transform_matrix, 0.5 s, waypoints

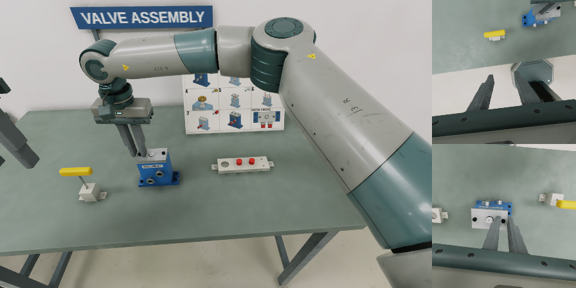R 567 176 139, 0 0 -100, 11 99 0, 17. L 406 323 296, 0 0 -100, -2 -100 0, 48. Camera 138 -5 558, 72 -8 -69, -10 -99 0
right matrix: -0.994 0.108 0.004 0.567 0.108 0.994 0.002 0.176 -0.003 0.002 -1.000 0.139; gripper: 0.017
left matrix: 1.000 -0.023 0.000 0.406 -0.023 -1.000 0.000 0.323 0.000 0.000 -1.000 0.296; gripper: 0.048

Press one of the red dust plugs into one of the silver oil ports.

right matrix: -0.995 0.099 0.007 0.568 0.100 0.995 0.006 0.173 -0.007 0.007 -1.000 0.156; gripper: 0.033
left matrix: 1.000 -0.024 0.001 0.406 -0.024 -1.000 0.000 0.323 0.001 0.000 -1.000 0.296
